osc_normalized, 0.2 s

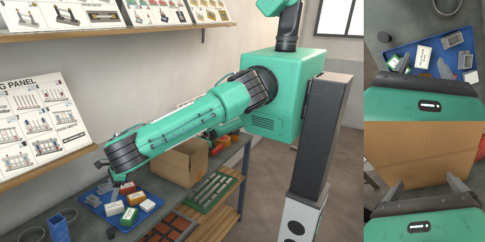R 521 -95 865, -3 98 -22, 100 3 0, 110. L 539 461 901, 13 28 -95, 91 -42 0, 70. Base. Camera -259 976 1619, 58 -72 -39, -78 -63 1

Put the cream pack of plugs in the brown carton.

[0.000, 0.000, 0.000, 0.000, 0.000, 0.000, -1.00, -0.007, -0.022, -0.163, 0.013, 0.001, -0.014, -0.27, 0.000, 0.000, 0.000]
